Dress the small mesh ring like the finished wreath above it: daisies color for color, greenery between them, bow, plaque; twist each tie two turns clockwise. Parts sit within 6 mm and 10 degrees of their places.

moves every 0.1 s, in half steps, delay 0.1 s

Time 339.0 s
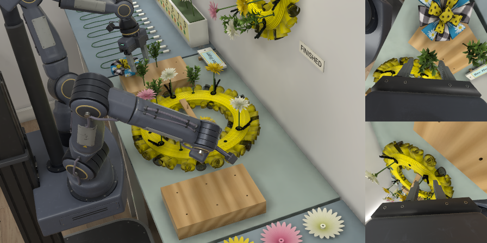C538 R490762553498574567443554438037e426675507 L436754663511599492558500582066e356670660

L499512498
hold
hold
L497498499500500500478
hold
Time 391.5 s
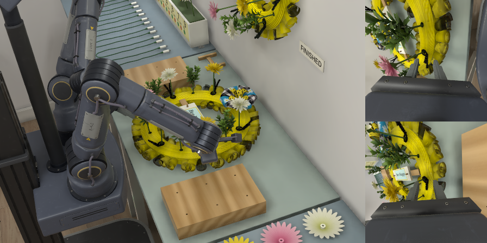C538 R490767558498574567523565428037e431673519 L434767613563575521423564501037e402675662

R498498501502414423500 L497500499462458487500
R497498499502412423500 L497498499462456487500e494498499
R497498499502414423500 L498498501465456488500
R498500501504414422500 L498500501465458488500
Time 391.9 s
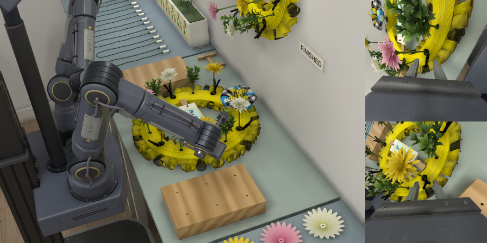C538 R490767558497574567588533467037e431674517 L434767613563575520436565460037e400674661

R498498501504414422500 L497500499464458486500
R497498499502416423500 L498498501463458489500
R497498499502416423500 L498498501463458489500
R497498502502412423500 L498498501464456486500
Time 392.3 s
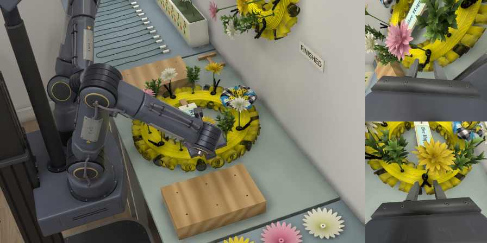C538 R490767558498574567593477528037e431674515 L434767613563575520459554427037e399673661

R498500501502416426500 L497500499465458488500
R497500499502414423500 L497500499463458489500
R497498499502414423500 L497500499463458489500
R498498501502414423500 L498498501465456488500
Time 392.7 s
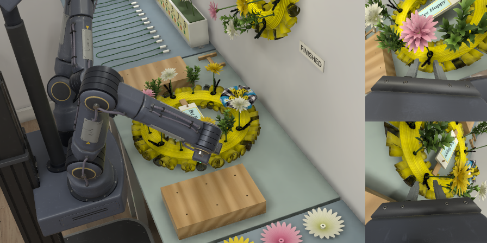C538 R490767558498574567532437571037e431675513 L434767613563575520491533406037e396673660

R498498501502414423500 L498498501465456488500
R497498499504414422500 L498498501464456486500
R497498499502416423500 L497500499465458488500
R498498501501414421500 L497500499463458489500e498500501
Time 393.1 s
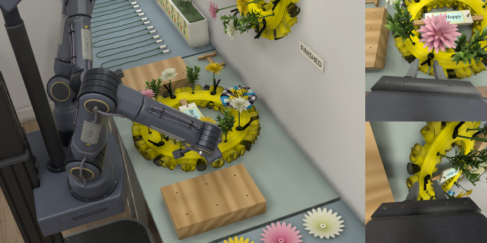C538 R490767558498574567449441563037e430675511 L434767613563575521525506403037e395672659

R498498501502414423500 L498498501463458489500
R498498501502412423500 L497498502464456486500
R496498501504416424500 L497500499465458488500
R497498499502416423500 L497500499465458488500
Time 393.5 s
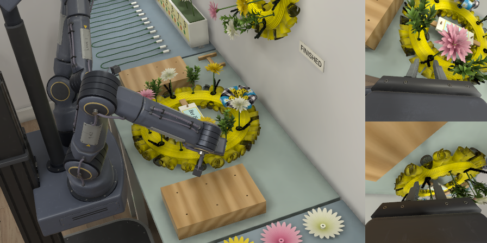C538 R490767558498575567401487510037e430676510 L434767613563575521553477418037e394671659

R498500501502414423500 L498498501465458488500
R498502504502412423500 L499502503462456487500
R497504507503422427480 L502506503466460490481
R496502505502452454500 L501504502481476494500
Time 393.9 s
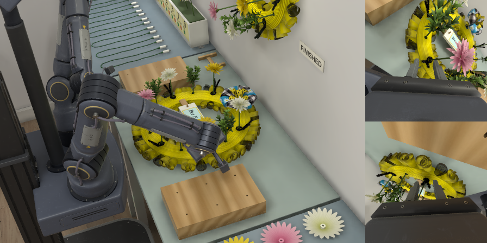C538 R490768558497574567424542450037e430677508 L434768613563575520572453449037e393671658

R497500502 L500500500493492497500
hold
hold
hold
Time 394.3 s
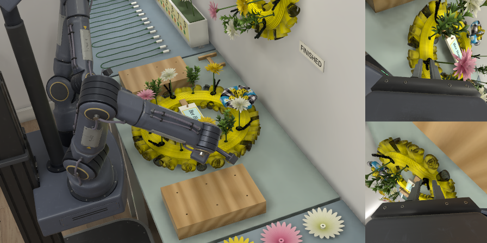C538 R490768559498574567446555437024e430677507 L435768613563575521576447462018e393671658

hold
hold
R499498498498536533500 L497500499518520505500
R499498498497572566500 L497500499535542512500
R500498500496584576500 L499498498541550513500
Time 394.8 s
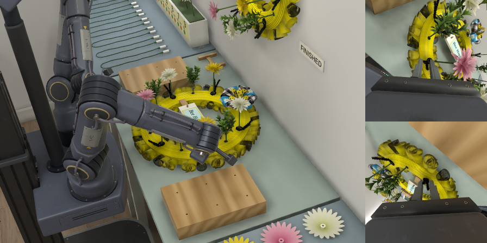C538 R490768558498574567434549443017e430677507 L435768613563575521574450454018e394671657

R498498501496588578500 L499498498542550512500
R497500499497588580500 L497500499544550514500
R497500499497590580500 L497500499542550515500e513506505
R498498501498588577500 L498498501541548513500
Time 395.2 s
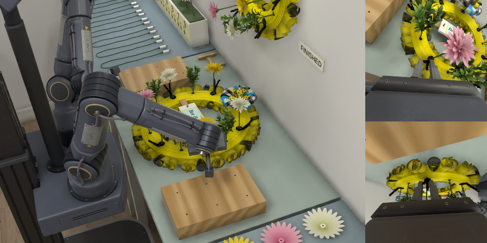C538 R490768558497574567400496500017e431676509 L435768613563575521553478418018e395671658

R497498502497588580500 L498498501544550514500
R497498502497588580500 L497500499544552514500
R498498501497588580500 L497500499542550515500
R496498501497588580500 L498500501542550515500
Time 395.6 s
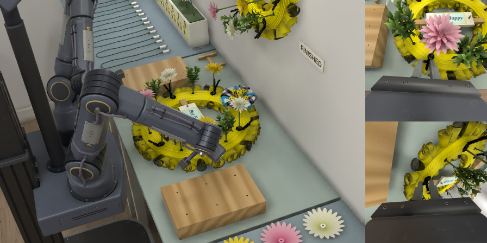C538 R490768558498574567439446558017e431675511 L435768612563575521519511402018e398672658

R497498499496588578500 L498498501541550513500
R498498501496588578500 L498498501541550513500
R498498501497590580500 L497500499544550514500
R498498501499590579500 L497500499544550514500e515508504
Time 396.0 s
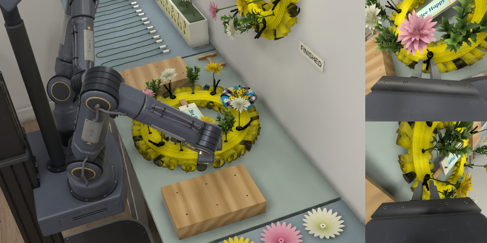C538 R490768558497575567523436573017e431675513 L435768613563575521481541411018e399673659

R498498501498586577500 L497498499541550513500
R496498501497588580500 L497500502542550515500
R496500501497588580500 L497500502542550515500
R497500499496588578500 L498500501542550515500
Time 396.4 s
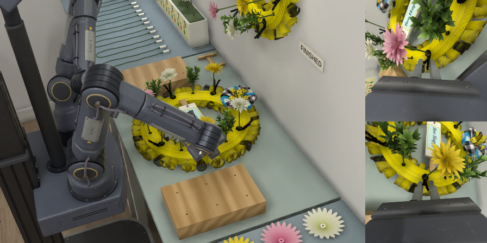C538 R490768558498574567590473533017e431674515 L435768613563575521446562442018e401674660

R498498501496586578500 L498500501541550513500
R498498501497588580500 L497500499542550512500
R498498501498588577500 L498498501544550514500e518506502
R498498501498588577500 L498498501542550515500
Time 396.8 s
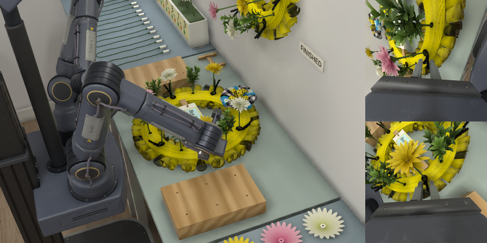C538 R490768558497574567590531469017e432674517 L435768613564574521426566488018e403675661

R498498501498584574500 L498498501538546513519
R496500501498550546500 L497500499525528507500
R496500501499516516500
hold
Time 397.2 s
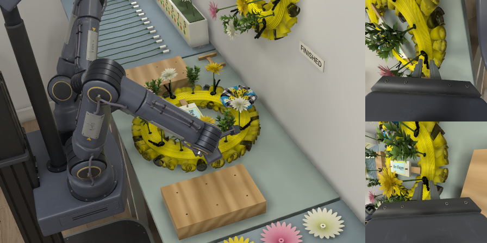C538 R490768558498574567538563432017e432673519 L435768613563575521423557528020e405676661

R500498500
hold
L498498501494494499500
L496494501469464490500
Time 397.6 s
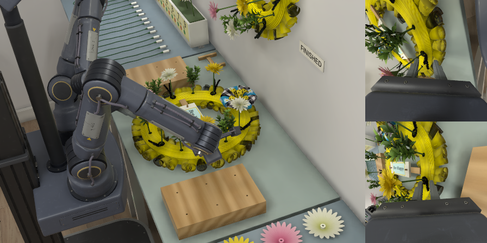C538 R490768558497574567537563432017e433673519 L435768612563575521423557529037e405676661

L492492498442432479500
L492494498430416476500
L496498501428414477500
L498498501425412476500e486494497
